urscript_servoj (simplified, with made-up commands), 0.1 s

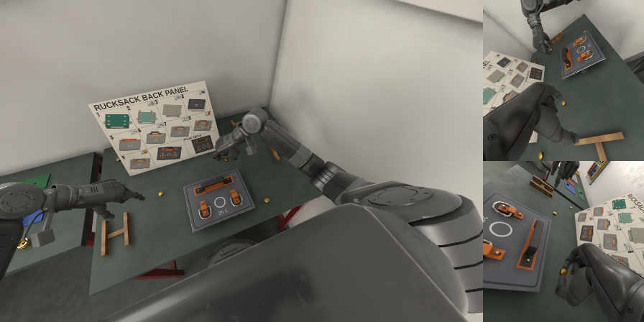R joints 29 30 -30 102 62 -80 -34, 436 -121 919, 1 1 -100, 34 94 1, 5, tips 18 32 106, 18 60 108, 7 44 67, -10 41 60, -21 40 54. L joints 16 52 -16 114 82 -81 -43, 363 242 958, 0 0 -100, -27 96 0, 55, tips 15 1 125, 15 -94 126, 6 -44 74, -10 -40 66, -21 -39 59. Torso joints 383. Base. Head -23 55. Camera 58 -27 1465, 53 -22 -82, -39 -92 0
right: servoj([0.5093, 0.5169, -0.5217, 1.7733, 1.0906, -1.3896, -0.6000])
right: rq_move(241)
right: set_thumb([0.018, 0.032, 0.106])
right: set_index([0.018, 0.060, 0.108])
right: set_middle([0.007, 0.044, 0.067])
right: set_ring([-0.010, 0.041, 0.060])
right: set_little([-0.021, 0.040, 0.054])
left: servoj([0.2861, 0.9018, -0.2720, 1.9952, 1.4396, -1.4067, -0.7475])
left: rq_move(108)
left: set_thumb([0.015, 0.001, 0.125])
left: set_index([0.015, -0.094, 0.126])
left: set_middle([0.006, -0.044, 0.074])
left: set_ring([-0.010, -0.040, 0.066])
left: set_little([-0.021, -0.039, 0.059])
set_torso([0.383])
set_base([0.000, 0.000, 0.0000])
set_head([-0.3992, 0.9594])

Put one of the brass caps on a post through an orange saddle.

right: servoj([0.4782, 0.5582, -0.5218, 1.9290, 1.1546, -1.4663, -0.5830])
right: rq_move(249)
right: set_thumb([0.018, 0.033, 0.105])
right: set_index([0.019, 0.057, 0.106])
right: set_ring([-0.011, 0.042, 0.059])
left: rq_move(109)
left: set_thumb([0.016, 0.001, 0.124])
left: set_ring([-0.010, -0.040, 0.065])
set_base([0.000, 0.000, -0.0003])
